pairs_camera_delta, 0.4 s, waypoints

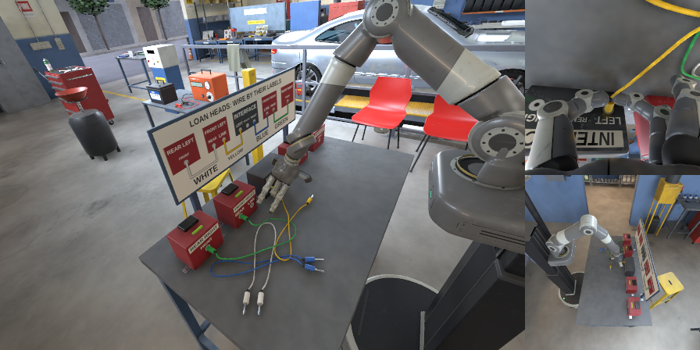R 61 70 999, -26 70 67, -48 50 -72, 5, tips 0 -18 158, 30 102 173, 0 11 160, -30 102 173. Base. Camera 679, -8 -81 -58

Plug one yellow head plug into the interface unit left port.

position x=+4 y=-14 z=-18 rotation rx=+0.1 ry=-0.2 rz=-0.2 grip=+21 thumb thumb_x=+0 thumb_y=-8 thumb_z=+0 index index_x=+0 index_y=+22 index_z=-16 middle middle_x=+0 middle_y=+13 middle_z=+0 ring ring_x=+0 ring_y=+22 ring_z=-15 | base forward=+0 left=+0 turn_left=+0.0
